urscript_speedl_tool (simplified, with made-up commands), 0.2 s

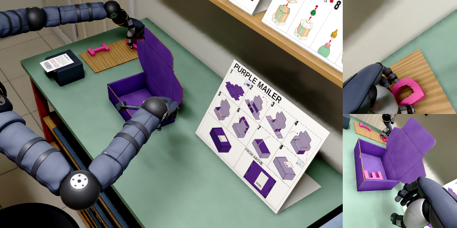R -42 1033 1118, 3 98 17, 18 -17 97, 24, tips 15 28 125, 21 66 125, 4 66 125, -12 67 121, -28 69 109. L -158 1159 1774, 0 100 0, -76 0 -65, 35, tips 22 -13 124, 13 -82 125, 6 -45 62, -10 -42 56, -22 -42 51. Base. Camera 1182, 0 67 75, 100 1 0

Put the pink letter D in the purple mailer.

right: speedl(in_tool([0.000, 0.000, 0.000, 0.00, 0.00, 0.00]), a=5)
right: rq_move(193)
right: set_thumb([0.000, 0.000, 0.000])
right: set_index([0.000, 0.000, 0.000])
right: set_middle([0.000, 0.000, 0.000])
right: set_ring([0.000, 0.000, 0.000])
right: set_little([0.000, 0.000, 0.000])
left: speedl(in_tool([-0.001, 0.000, -0.017, 0.00, 0.00, 0.00]), a=5)
left: rq_move(202)
left: set_thumb([-0.015, 0.022, 0.015])
left: set_index([-0.009, -0.036, 0.027])
left: set_middle([0.000, 0.000, 0.000])
left: set_ring([0.000, 0.000, 0.000])
left: set_little([0.000, 0.000, 0.000])
set_base([0.000, 0.000, 0.00])
